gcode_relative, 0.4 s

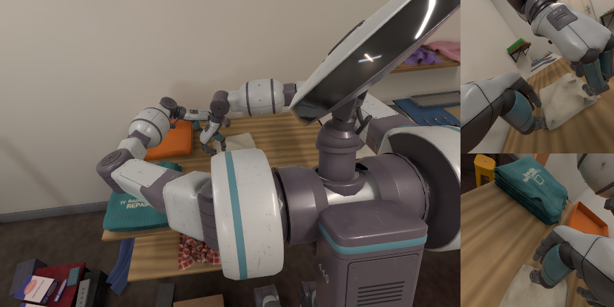R 647 233 869, 3 -32 -95, -5 94 -33, 25, tips 21 35 153, 30 80 155, 6 81 155. L 796 265 869, 4 -34 -94, -10 93 -35, 24, tips 22 -36 153, 30 -80 155, 6 -80 154. Base. Camera -178 213 1660, 71 -3 -71, -11 -99 -6

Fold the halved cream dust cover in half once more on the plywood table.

T1 G91 G1 X-5.6 Y-9.8 Z18.1 A5.3 B0.3 C-2.5 S25.3
T2 G91 G1 X0.3 Y0.0 Z0.0 A0.0 B0.0 C0.0 S24.2
